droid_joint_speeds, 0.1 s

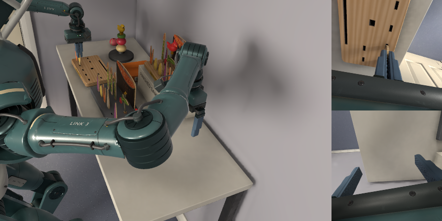R joints 121 54 -110 96 -72 93 -141, 468 -293 240, 0 0 -100, 0 100 0, 110. L joints 109 73 -120 90 -84 79 -80, 442 465 87, -1 0 -100, -100 8 1, 3. Torso joints 354. Base. Camera 15 -776 783, 49 61 -62, 82 -56 10

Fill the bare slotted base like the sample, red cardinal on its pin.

[0.00, 0.00, 0.00, 0.00, 0.00, 0.00, 0.00, 0.00, -0.04, -0.01, -0.01, -0.01, -0.01, -0.05, 0.00, 1.00, 0.000, 0.000, 0.000, 0.00]
